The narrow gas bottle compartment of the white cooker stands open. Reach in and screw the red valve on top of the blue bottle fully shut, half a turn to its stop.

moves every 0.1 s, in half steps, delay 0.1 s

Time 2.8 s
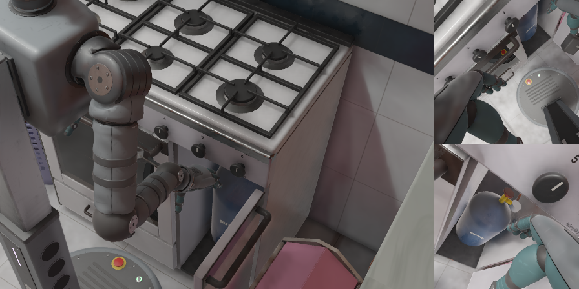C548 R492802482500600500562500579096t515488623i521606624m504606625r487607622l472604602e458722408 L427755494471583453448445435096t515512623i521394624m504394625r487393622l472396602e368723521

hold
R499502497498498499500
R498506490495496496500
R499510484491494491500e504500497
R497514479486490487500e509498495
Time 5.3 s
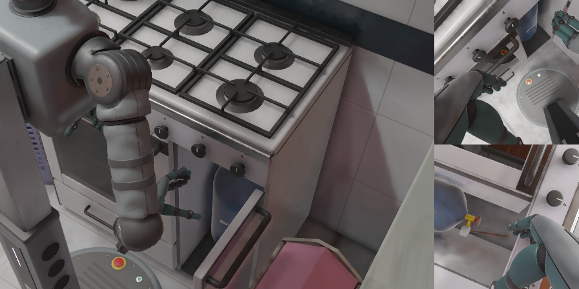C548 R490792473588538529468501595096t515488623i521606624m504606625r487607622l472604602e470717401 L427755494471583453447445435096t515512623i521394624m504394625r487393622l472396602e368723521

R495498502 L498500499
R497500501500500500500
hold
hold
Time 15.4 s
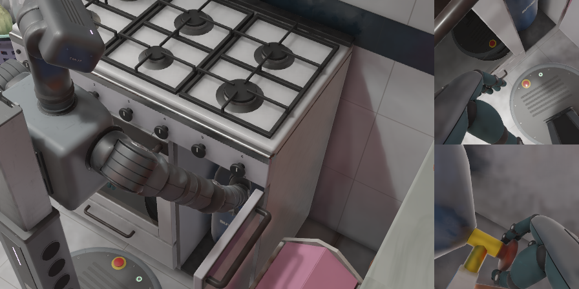C548 R539834548571519568431500572040t515516624i524564626m506577626r490541566l478539560e501774460 L427815494471583453447445435096t515512623i521394624m504394625r487393622l472396602e368783521

R498498499500504500500t502528493i498486495m499486496r500500497l501501497
R496498498500510500500t501529491i497484494m500484495r500500497
R496496498501520498500t500530490m500484495l500500498
R496496498501528498500i498484494m500484495r500500497l500500498
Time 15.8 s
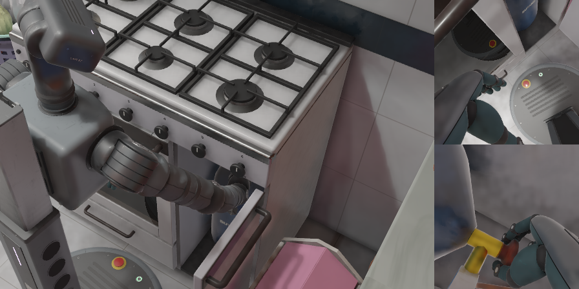C548 R539835549573519565434500575026t520528623i523562625m506575624r490541562l479540557e501774460 L428815494471583453448445435096t515512623i521394624m504394625r487393622l472396602e368783521

R494496499499532497500l500500498
R494494499498534499500m500483494r500500497l500501498
R494496499498534499500t496524491l500501498e449530505
R493496501499536497500r499501497l500501498
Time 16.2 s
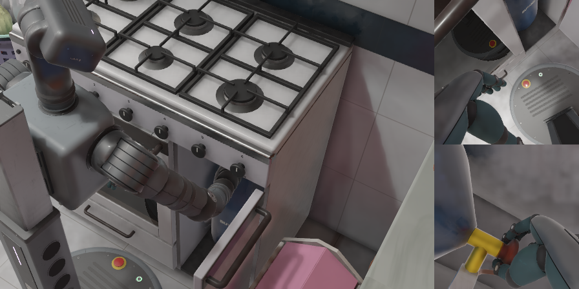C548 R540834548586519547452499588024t522529622i524563625m506575625r491541559l479540554e495779457 L428815494471583453447445435096t515512623i521394624m504394625r487393622l472396602e368783521

R493496501498536499500
R493496501498536499500
R494496499498534499500t495523492r500501499l500501499
R493496501498530499500
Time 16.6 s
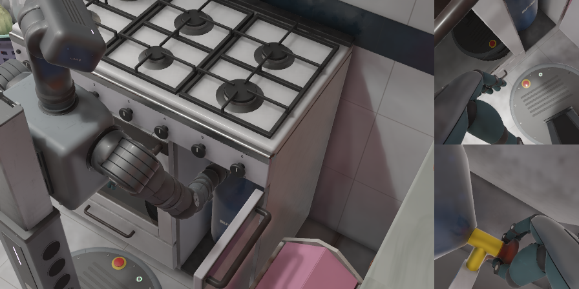C548 R540834548595518524476499597024t522530622i524563625m506575625r490541557l478541552e484782463 L427815494471583453447445435096t515512623i521394624m504394625r487393622l472396602e368783521

R493498501498524499500
R494496499498516499500
R494496499497510501500
hold
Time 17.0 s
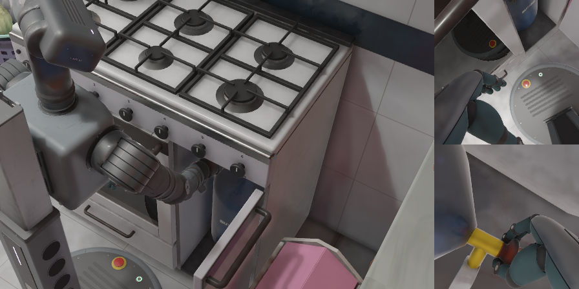C548 R540834548598518508492499600024t522530622i524563625m506575625r490542556l478542551e479780471 L427815494471583453447445435096t515512623i521394624m504394625r487393622l472396602e368783521

Rt494522492r500501499
hold
Rt496517495i498487495m500487496r500501500
Rt498506499i499496499m500495499r500499500
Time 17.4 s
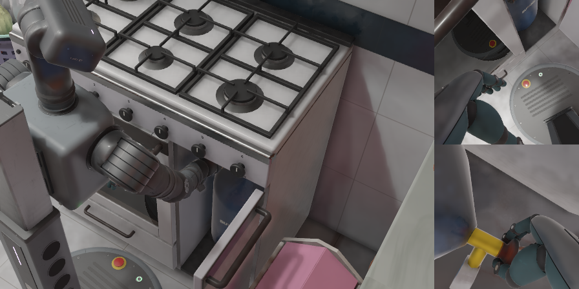C548 R540834548598518506494499600024t522530622i524563625m506575625r490543556l478542551e479780472 L427815494471583453447445435096t515512623i521394624m504394625r487393622l472396602e367783521

Rt500499500i500501500m500501500
Rt500499500i500501500
Rt499498500i500501500m500501500
Rt499498500i500501500m500501500
Rt498494501i500506500m500504500r500500502l500499501
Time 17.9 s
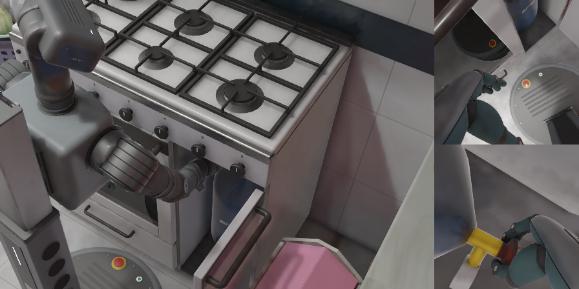C548 R539834547598518505495500600029t523528622i524566625m506578625r490542556l478542551e478780472 L427815494471583453447445435096t515512623i521394624m504394625r487393622l472396602e367783521

R496498498t494491502i500512500m500505500r500499504l500500503
Rt493490502i500510500r500499507l500499504
Rt492491501i500505500m501500500l501498506
Rt493491500i500503500m501500500r500500504l501498503
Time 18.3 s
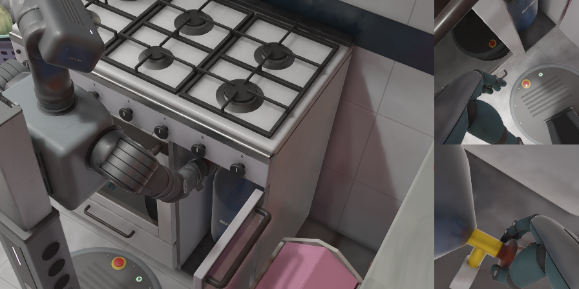C548 R539834547598519505495500600046t519519624i524576625m506583625r490541560l478541554e478780472 L427815494471583453447445435096t515512623i521394624m504394625r487393622l472396602e368783521

R501498498500494500500t495491500i500504500m500501500l500500502
R501500498500488500500t500497500m499500500r500500502l500500502
R500500496500482500500t502501500m500499500
R502498496501474498500r500500502
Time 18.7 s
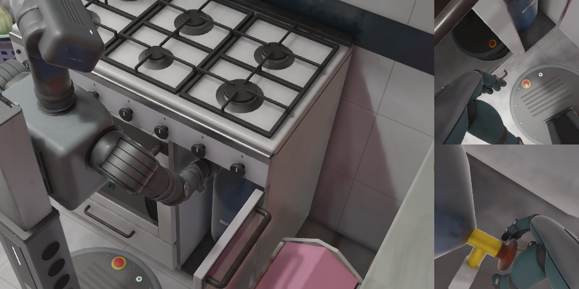C548 R539834548598519510490500600057t512509624i524581625m506583625r490541564l478540558e479781469 L427815494472583453447445435096t515512623i521394624m504394625r487393622l472396602e368783521

R502498496500468500500m500499500l501499501
R500498496500468500500t501501500
R500498496500466500500
R502498496500466500500
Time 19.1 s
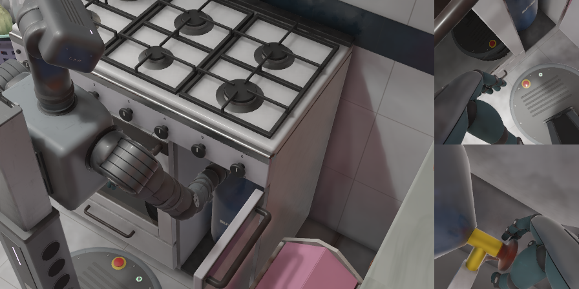C548 R539834548593518531469500595055t514512624i524581625m506582625r490541566l479539560e487782460 L427815494472583453447445435096t515512623i521394624m504394625r487393622l472396602e368783521

R504498497500468500500
R504498497502468501500t500503500i500497500m500497500
R503500495502468501500t500505500i500495500m500495500
R502498496500470500500t500505500i500495500m500495500
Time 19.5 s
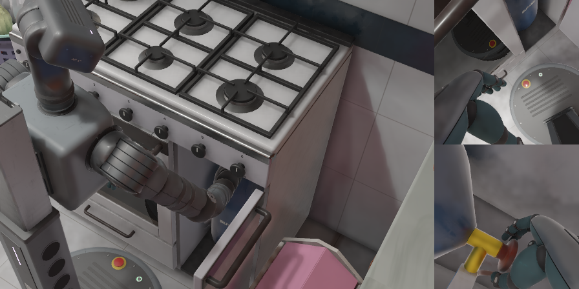C548 R539834548582518554445500584053t515512624i524581625m506581625r490541566l479539560e497778457 L427815494471583453447445435096t515512623i521394624m504394625r487393622l472396602e368783521

R501498498499478502500t501500500i500499500m500499500
R499498497499486502500t501509499i499496500m500496499r500500499l500500499
Rt502523495i499490498m500489497r500500497l500500497
Rt503534490i498484496m500483494
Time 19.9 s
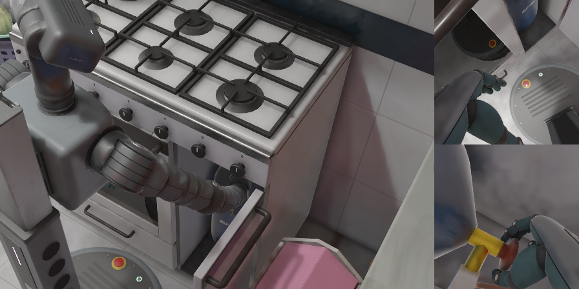C548 R539835548572519567431500573045t516517624i524576625m506578626r490541566l479539560e501774460 L427815494471583453447445435096t515512623i521394624m504394625r487393622l472396602e368783521

Rt501524494i499491498m500485496r500500497l501500497
Rt499523493i500491498m500482495r500500497l501501497
Rt498523492i499489498m500479494
Rt498525490i499489497r500500497l500500498
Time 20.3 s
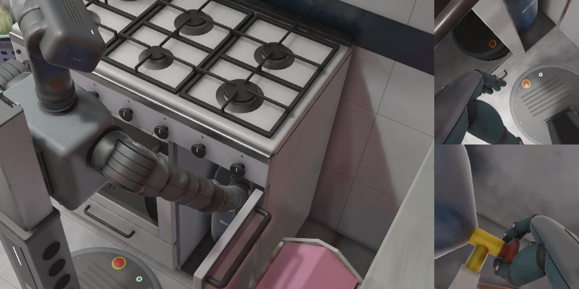C548 R540835548571519568431500572026t521530622i523566624m506577625r490540562l479539556e501774460 L428815494471583453447445435096t515512623i521394624m504394625r487393622l472396602e368783521

R496498498499504497500t498527489i499486496m500476492r500500497l500500498
R496498500499512497500l500500498
R493498501500522500500t497526490r499501497l500501498
R493498501500528500500
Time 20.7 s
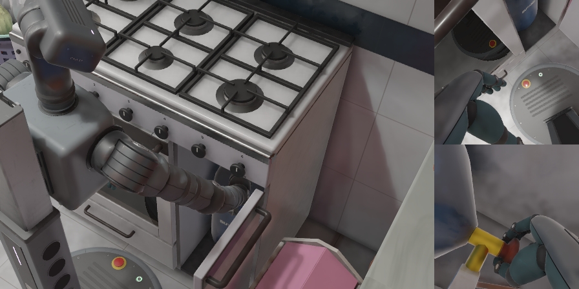C548 R540835548573518565433500575023t522532622i523564624m506576625r491540559l479540553e500774460 L427815494471583453447445435096t515512623i521394624m504394625r487393622l472396602e368783521

R493498501498532499500
R493496501498536499500r500501499l500501499
R493496501498536499500
R492498503498536499500
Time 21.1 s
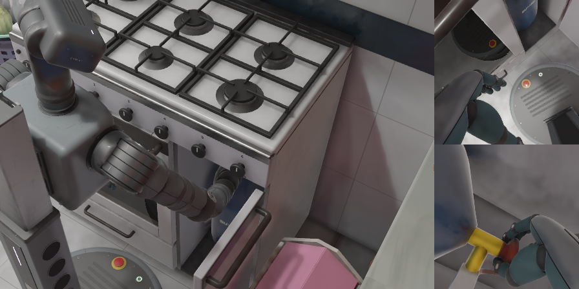C548 R540834548586518548452499588023t522532622i523564624m506576626r490541557l479541552e495779457 L427815494471583453448445435096t515512623i521394624m504394625r487393622l472396602e368783521

R492498503498536499500
R493498501498536499500
R493498501497534501500
R493498501497532501500t495526490r500501499
